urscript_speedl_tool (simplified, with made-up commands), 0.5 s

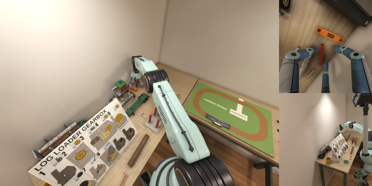R -36 673 734, -7 99 12, -77 -13 63, 56, tips 0 -36 147, 31 18 147, -31 18 147. Base. Camera 719, 0 74 67, 100 0 0

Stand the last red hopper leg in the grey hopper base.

speedl(in_tool([0.005, 0.002, 0.046, 0.01, 0.01, 0.00]), a=5)
rq_move(154)
set_thumb([0.000, 0.000, 0.000])
set_index([0.000, 0.000, 0.000])
set_middle([0.000, 0.000, 0.000])
set_base([0.000, 0.000, 0.000])
